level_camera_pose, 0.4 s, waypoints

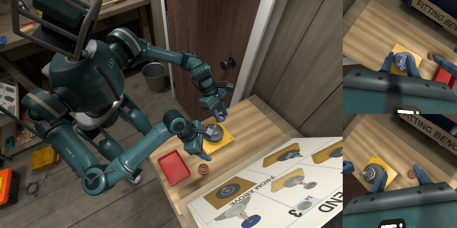R 87 645 292, 56 82 -9, -17 0 -99, 70. L 158 632 428, 41 83 -38, -69 1 -73, 34. Base. Camera 792, -7 81 58, 100 8 0
R522661323556582491483500401070 L539658357541583462431501427034 B500500500

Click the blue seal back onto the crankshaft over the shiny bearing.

R519678314554583488479500402070 L533659351541583462431501427001
